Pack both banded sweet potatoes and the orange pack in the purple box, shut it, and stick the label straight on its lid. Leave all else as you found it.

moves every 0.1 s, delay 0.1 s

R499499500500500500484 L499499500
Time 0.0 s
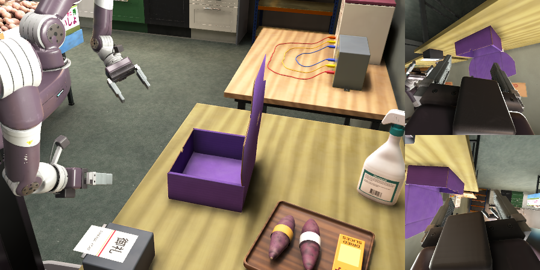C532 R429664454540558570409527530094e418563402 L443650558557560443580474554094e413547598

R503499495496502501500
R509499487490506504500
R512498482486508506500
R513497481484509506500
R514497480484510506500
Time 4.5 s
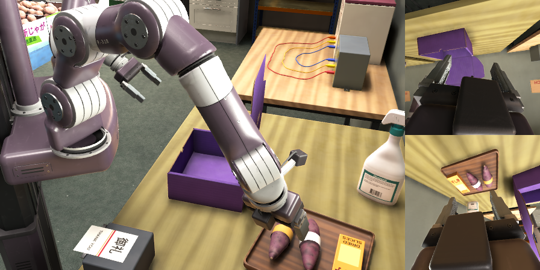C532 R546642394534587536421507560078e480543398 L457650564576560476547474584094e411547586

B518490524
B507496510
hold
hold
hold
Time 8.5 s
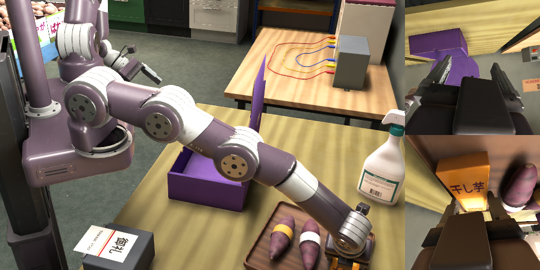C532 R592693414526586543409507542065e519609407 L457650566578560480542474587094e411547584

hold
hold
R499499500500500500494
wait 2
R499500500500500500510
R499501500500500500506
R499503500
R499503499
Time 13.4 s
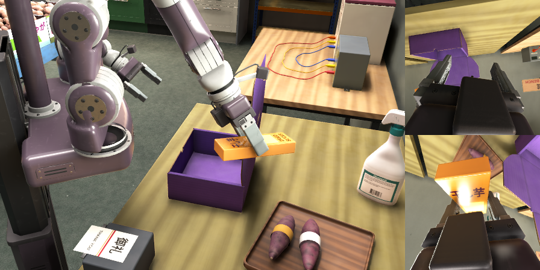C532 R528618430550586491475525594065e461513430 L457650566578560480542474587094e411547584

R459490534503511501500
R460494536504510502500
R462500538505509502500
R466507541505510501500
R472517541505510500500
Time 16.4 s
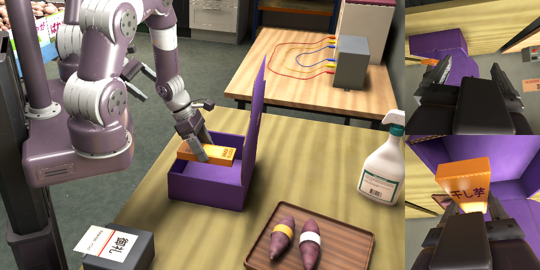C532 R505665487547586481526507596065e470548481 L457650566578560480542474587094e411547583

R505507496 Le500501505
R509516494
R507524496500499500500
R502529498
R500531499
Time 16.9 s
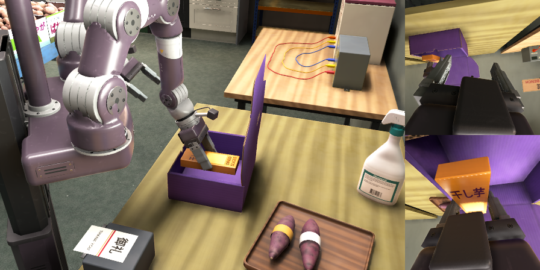C532 R508673486547586481526508596065e473554483 L457650566578560480542474587094e411547585

R499531499e500532501 Le500500501
R499530499e498532496 Le500500502
R498528499e497529496 Le500500502
R499523499e499524498 Le500500502
R499518499e499519498 Le501501501
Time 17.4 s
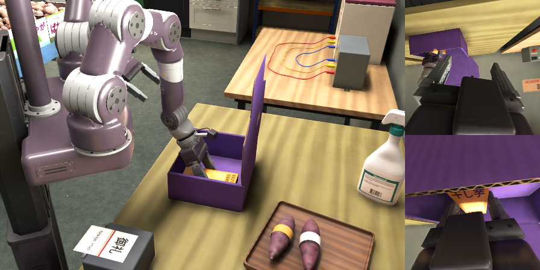C532 R508689485547586480526508596065e474570484 L457650566578560480542474587094e411547585

R499512499e500513499
R499507499501500500510e498508498 Le500500500
hold
hold
hold
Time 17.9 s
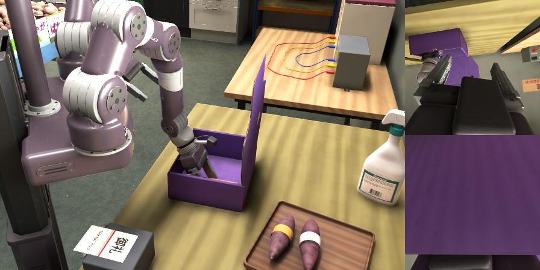C532 R508694486547586481526507596075e473576483 L457650566578560480542474587094e411547585

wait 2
R500485498
R499469498
R499457498
R498451495498498501500
R495449486496494503500
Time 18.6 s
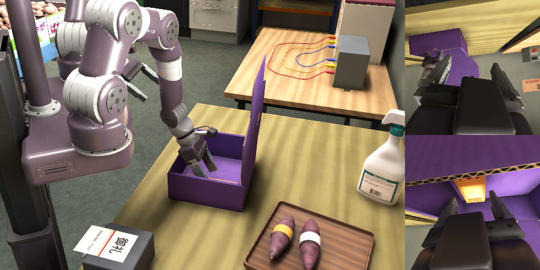C532 R508683485547586482525506596075e472566480 L457650566578560480542474587094e411547585

R491453476494490504500
R490460468493486505500
R490467465492485506500
R492473461492484507500
R497476458493484508484
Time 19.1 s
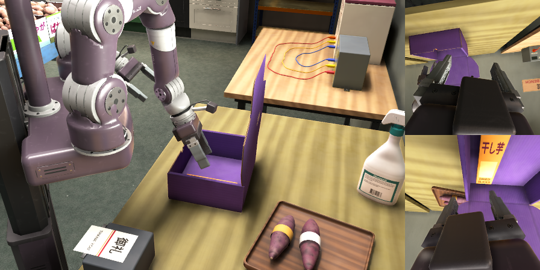C532 R504661474544588483505516599075e468543468 L457650566578560480542474587094e411547585

R504479454494484509500
R509482452495484509500
R515486451497483508500
R520490451498482507500
R524496453499482506500
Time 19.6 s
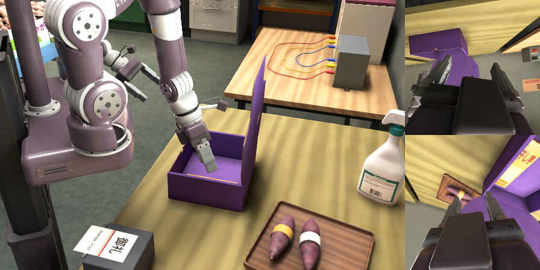C532 R507650451534593488472522593059e470530447 L457650566578559480542474587094e411547585

R529501457501482505500
R533506462502482503500
R535511466503482501500
R537515473505482501500
R537518481506482501500
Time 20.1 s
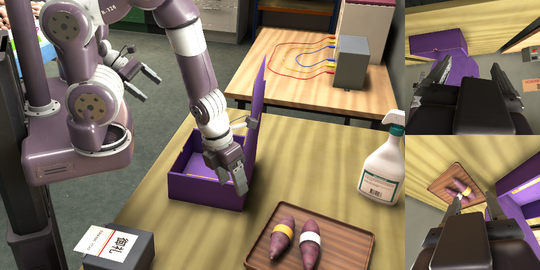C532 R522652431529596503441515580059e476534429 L457650566578560480542474587094e411547585

R539523491506482501500
R541527499507482501500
R541531505508483501500
R539532507508485500500
R531532507507488500500
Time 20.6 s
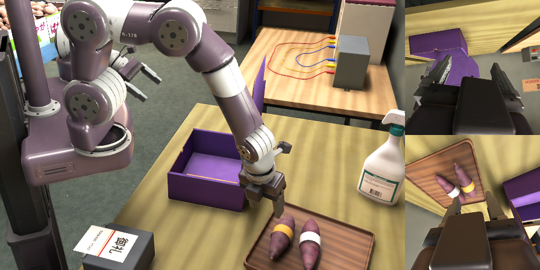C532 R543665428521595523419504558059e492553421 L457650566578560480542474587094e411547585

R520530505505492499500
R510519502503496499500
R503506500
hold
R499499499500500499500
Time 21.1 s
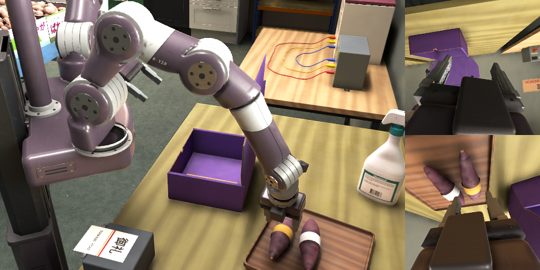C532 R553677430517593533412499547059e502568418 L458650566578560480542474587094e411547585

hold
hold
R501512502500499500506
R502524505
R502528505
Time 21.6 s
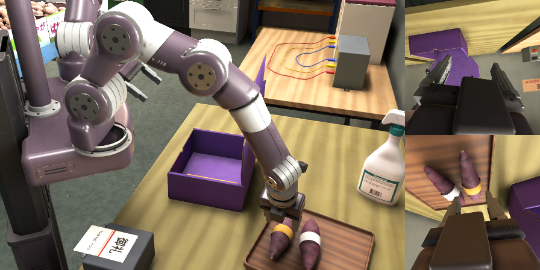C532 R553679431517593533412500547061e502570419 L457650566578560480542474587094e411547585

R502526504
R502524504
R501523504
R500517503
R500511501
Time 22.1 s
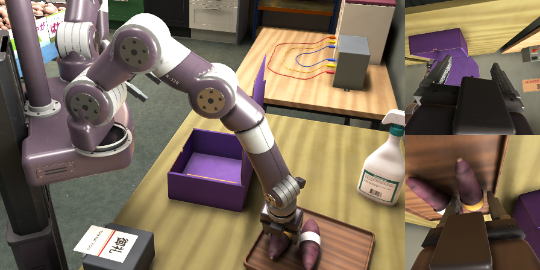C532 R554693433517593533411499546065e506582420 L457650566578560480542474587094e411547585

R500504500
hold
hold
R499499499500500499484
hold
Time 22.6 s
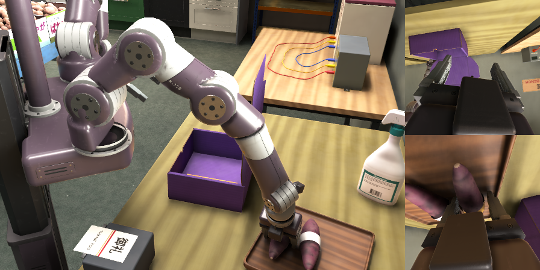C532 R554696434517593533411500546065e506585420 L457650566578560480542474587094e411547585

R499500499500500500500
R499500499500500500497
hold
hold
R499500500500500500496
R499500500500500500509
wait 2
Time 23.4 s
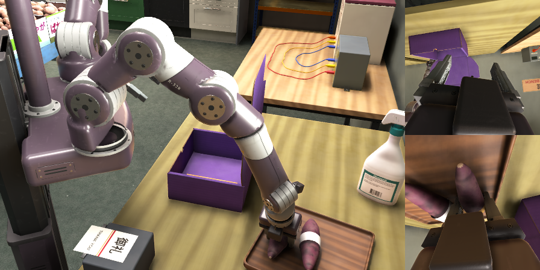C532 R554696434518593533411500546050e506585420 L457650566578560480542474587094e411547585

hold
hold
R499500499500500500504
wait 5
R500485499
R498469499
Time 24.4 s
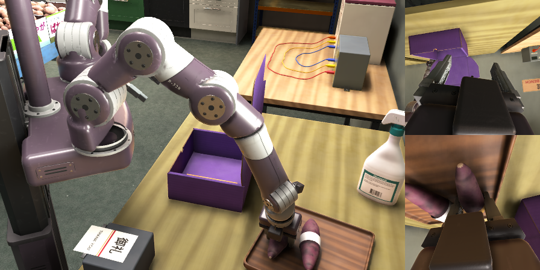C532 R554696434518593533411500546049e506585420 L457650566578560480542474587094e411547585

R492456495
R484452490499501500500
R474455483498502500500
R466460478498503499500
R462464476498503499500
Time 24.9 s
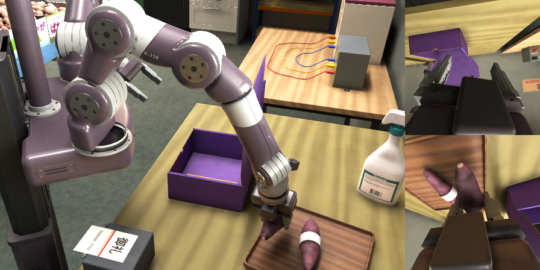C532 R546674429520593531413503548049e498565419 L457650566578560480542474587094e411547585

R461466476498503500500
R459467476497504500500
R458468479497504500500
R456467485497505501500e468461501 Le500500499
R455466492498506503500e473457503 Le500500498
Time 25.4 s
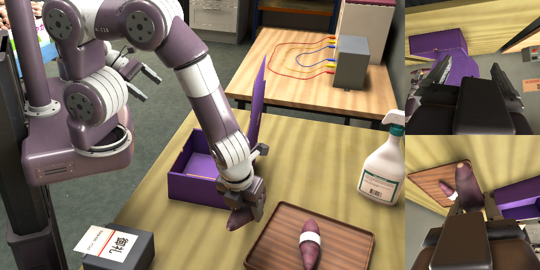C532 R525657417524594525416507554049e478546417 L457650566578560480542474587094e411547585

R456468504498508505500e476457508 Le500500498
R459470517499509506500
R464475532499510506500
R471480542500511506500
R478486550500512505500
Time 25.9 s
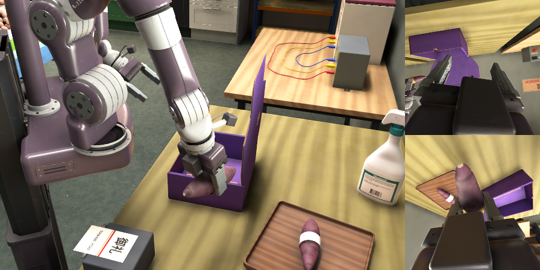C532 R504642425520596518426503567049e463526423 L457650566578560480542474587094e411547585

R485491553501512503500
R491496554501512500500e500491521 Le500500499
R495498556502512497500e500498523
R498501557502512495500
R501504556502512495500
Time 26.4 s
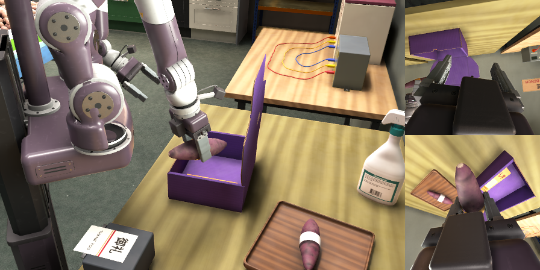C532 R499639453523597512443503582049e461519435 L457650566578560480542474587094e411547584

R503506556502513494500
R505507556503512494500
R505509555503512494500
R506512554503512495500
R507514554504513496500
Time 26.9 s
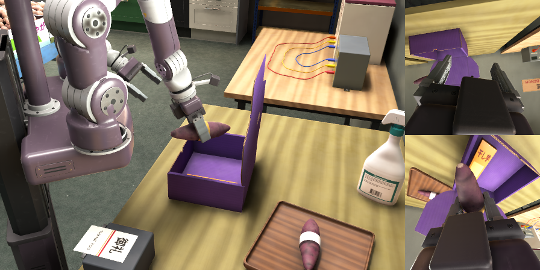C532 R501644482535594506464507593049e464526453 L457650566578560480542474587094e411547584

R508516552504513497500
R509520550504514498500
R511524549504514500500
R513526545504513501500
R515526540504512501500
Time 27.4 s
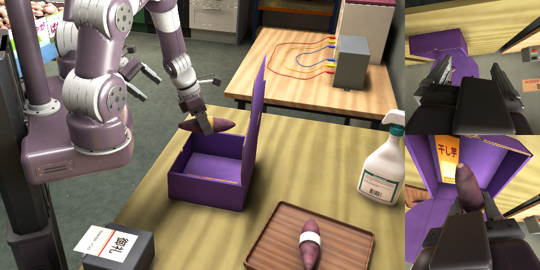C532 R506655508538592501488504599049e469539476 L457650566578560480542474587094e411547584

R517524530503510500500
R518519520503507500500
R512510509502504500500
hold
R500498500
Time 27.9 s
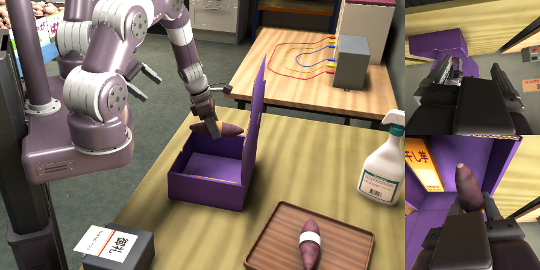C532 R514666520537593499502501600049e475553488 L458650566578560480542474587094e411547584

hold
hold
hold
R505507499500499499500
R509516498
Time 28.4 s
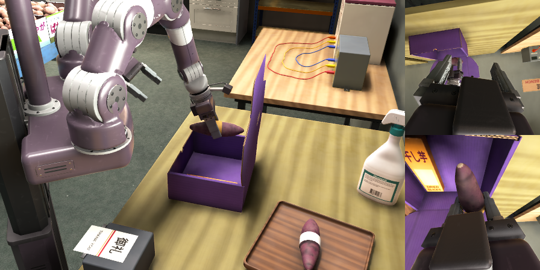C532 R514666520537593499502500600049e475553488 L457650566578560480542474587094e411547584

R507525498501499500500
R503529499501499500500
R500531499
R499531499
R498531498
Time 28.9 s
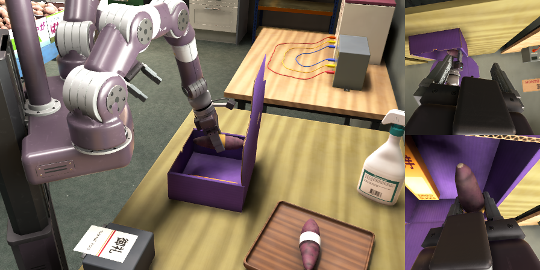C532 R517681520538593499500501600049e479564490 L457650566578560480542474587094e411547584

R499528499
R499524499
R499519499
R499512499
R499507499500500500510
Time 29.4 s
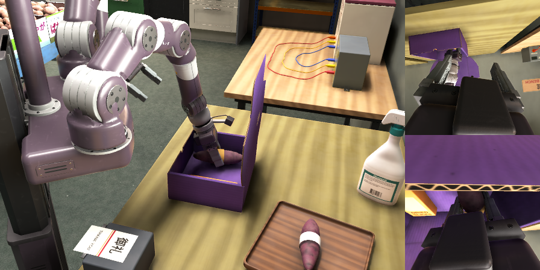C532 R517694520538593500500500600049e480578492 L457650566578560480542474587094e411547584

hold
hold
hold
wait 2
R500485499 L506495501506505500460
R499469498 L513491503512510501460
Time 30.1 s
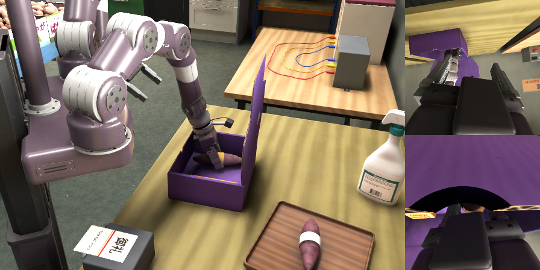C532 R517695520538593499500501600059e480580493 L457650566578560480542474587094e411547584

R498457494500499500500 L516489504515513501463
R497451489500498500500 L515488504515513501500
R493454477499496500500 L514488504514512501500
R489459466498495500500 L514489504514513501500
R487463458497494501500 L515489505514514500500
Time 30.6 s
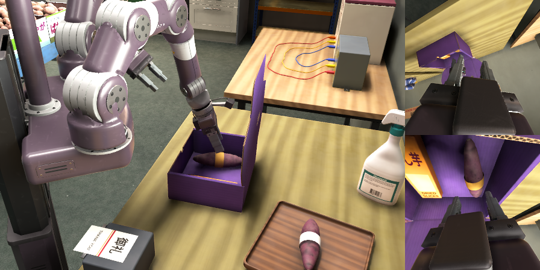C532 R515674516538593501497500600059e477559487 L465645569572566479559456568042e422538577

R487466455497492501500 L515489505514514500500
R487470453497491501500 L514489504514513500500
R487471452497491501515 L515489504513513500500
R488472450497491501500 L515489504513514499500
R490475449496490502500 L514489504513514499500
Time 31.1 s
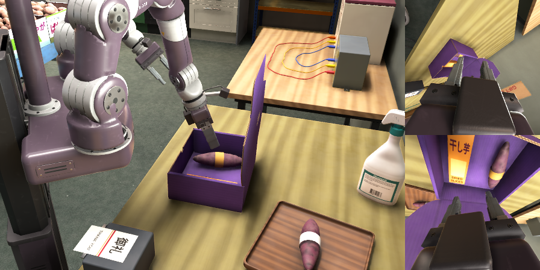C532 R509657493536593503482504598071e471540468 L473640572567572479573443538042e429531570

R493478447496488504500 L513489504513514499500
R497479446496486505500 L514489505513515499500
R501482445497485505500 L515489504512515499500
R504486445497484505500 L514489504512514498500
R510490445497483504500 L514489504512515498500
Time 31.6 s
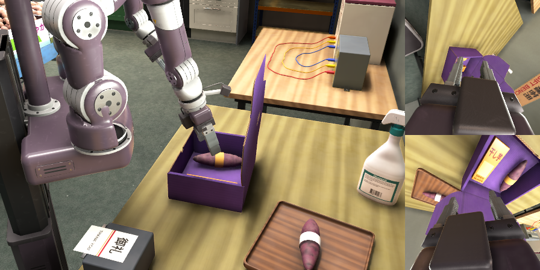C532 R506645467529595507459506591074e468526446 L481635574562575479578437503042e433527564

R515494447498482503500 L513489504512515498500
R522499449499482500500 L513489503512515497500
R528504451500482498500 L514489504512514497500
R534509456501482495500 L513489503512515497500
R539514462501483493500e521525476 L513489504512515497500
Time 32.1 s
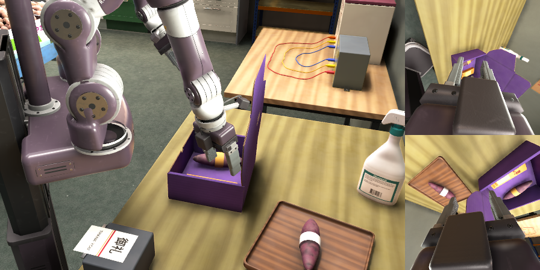C532 R516643441523596515432505573074e472525431 L488630577560577479571437468042e436525560

R543517470501484493500e529528479 L513490504511515497500e501501496
R546520476501485495500 L513489504511515496500e504498497
R548523483501486496500 L513489504511515496500
R548525489501487497500 L513490504512515496500
R547527494500488498500 L512491503511515496500
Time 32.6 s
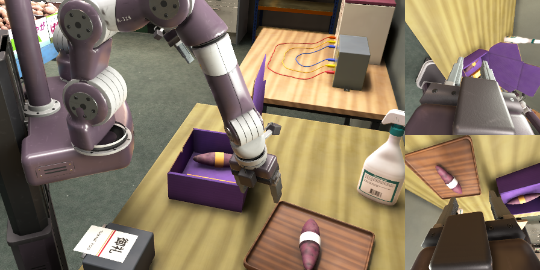C532 R539653427526593526415509551074e489539419 L496624579559578478553443438042e438524557

R547527497500488499500 L512489503511515496500
R546529499501489500500 L511489504511514496500
R543530499501489500500 L511489504511514496500
R535530500501491499500 L512490504511515496500
R525527500501494499500 L511491503511514496500
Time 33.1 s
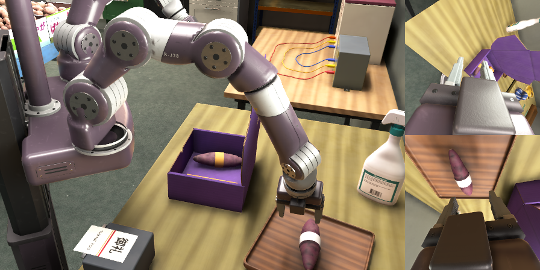C532 R563668425519593533405508531074e509560415 L503620581558578479529455415042e440524556

R513517500 L505493502507509497500
L500496501
hold
hold
hold
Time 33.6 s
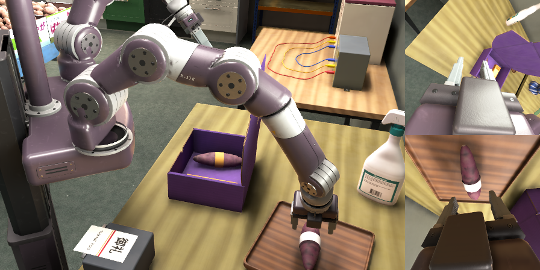C532 R570676425517592535404508526074e514570414 L506617582558578479515463408042e440524555

L500500500
R500500500
R500500501
R499499501
hold
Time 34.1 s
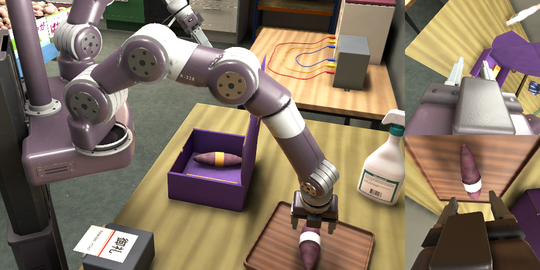C532 R570676425517592534404508527074e515571415 L506617582558578479516463408042e441524555

hold
hold
R500512501
R501524503
R501528504
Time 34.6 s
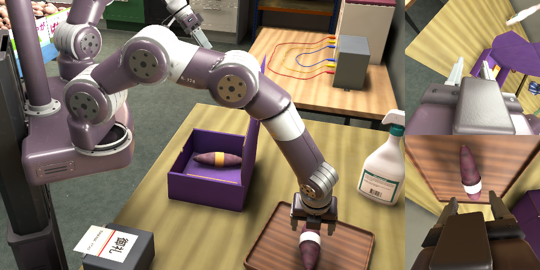C532 R570679426517592534404508527074e515572415 L506617582558578479516463408042e441524555

R502525504
R501523504
R501521504
R500516503
R500511502
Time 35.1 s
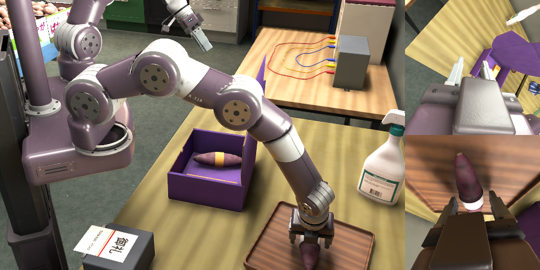C532 R572692428517592535404508526074e518585416 L506617582558578479516463408042e441524555

R500504501
hold
hold
R499499500500500499473
hold
hold
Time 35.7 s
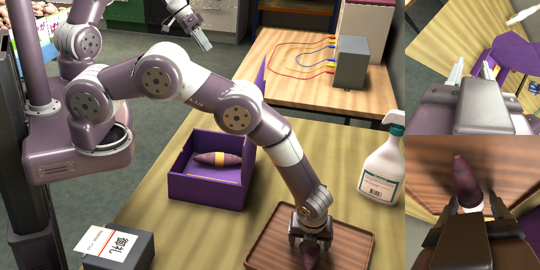C532 R572695429518592534404509526069e518588416 L506617582558578479516463408042e441524555

R498499500500500500496
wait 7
R498498499
hold
R499498500
hold
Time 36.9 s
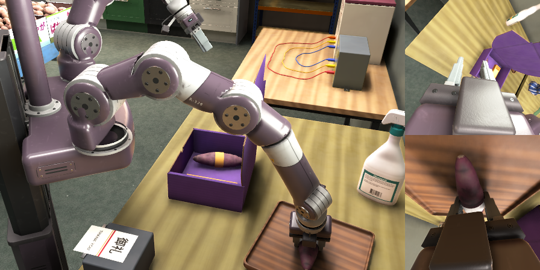C532 R571695428518592534404509526049e518587416 L506617582558578479516463408042e441524555

R499496500 L500498500501501500500
R499485500 L504495501505506498500
R498471499 L508492503509512496500
R490459497501502500500 L510490504510515495500
R481453496503505501500 L511489504511515495500
R473453494504507501500 L510490503511515495500
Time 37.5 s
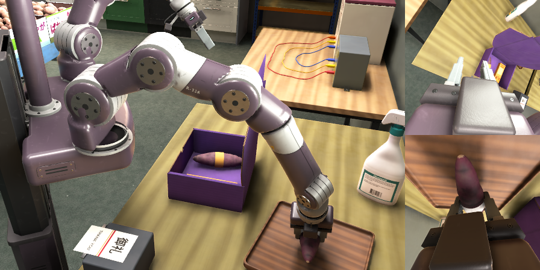C532 R570684428519592534404509528049e516577416 L510615583559578478500473404042e441524555

R470454493504508501500 L510490503511515494500
R468455493504508501500 L511489503511515494500
R468455493505508501500 L511489503511514494500
R467456493505508501500 L511490503511514494500
R466456494506508502500 L510490502510514493500
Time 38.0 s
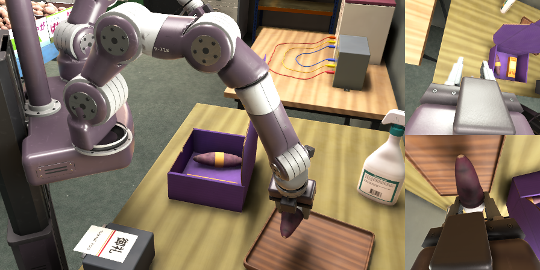C532 R555661425524589538410507542049e502552413 L516610585560576477472494404042e443525555

R465456495506508502500 L510490502511515493500
R464457497506509503500 L510490503511515493500
R463459500506509504500 L510489503511514493500
R463460503506509504500 L510490503511514493500
R461461508506510505500 L510490503511514493500
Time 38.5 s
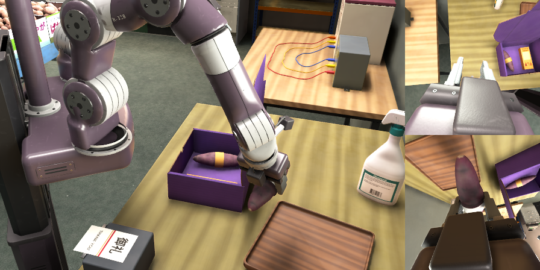C532 R538638423528586542418499557049e483533414 L522605587563573475448516416042e445527556

R459464513506510507500e463470514 L510490502511513493500e502502502
R459469520506510509500e467469516 L510489502511513492500e501501500
R460474526505511509500e470472517 L510490502510513493500e502502501
R462482534504512509500e470476519 L506494501507508495500e503503502
R466489540503512509500e470484519
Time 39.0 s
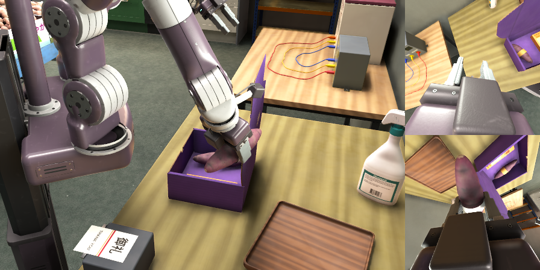C532 R517621431527585545431484571049e463517422 L528600588566570473433539437042e447529558

R473498545501513507500e473492517
R479505548500513506500e481497513 L498498500500500500500
R484512549499513505500e492501510 L499499499
R489516548498513503500e503504510
R492520547496514502500e511509515
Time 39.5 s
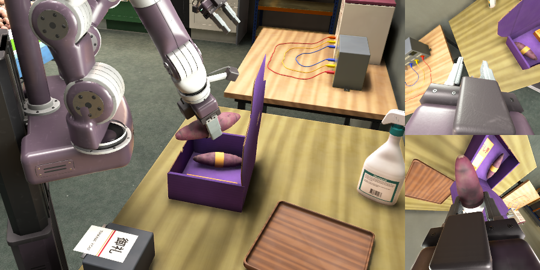C532 R505622455526589538452477585049e452513430 L528599588567570473432542440042e448529558

R494523544495513502500e515515521 Le499502499
R496526543494513502500
R498529542494513501500
R500531540493513500500
R502532539492513499500
